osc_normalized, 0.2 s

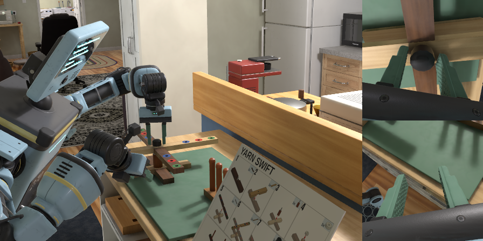R 459 -201 176, 26 72 -65, 94 -35 0, 44. L 454 227 130, 0 0 -100, -100 -9 0, 40. Base. Camera 664 -1414 682, -7 96 -28, 100 6 -3

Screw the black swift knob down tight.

[0.000, 0.000, 0.000, 0.000, 0.000, 0.000, 0.20, 0.000, 0.000, 0.000, 0.001, 0.001, 0.701, 0.27, 0.000, 0.000, 0.000]
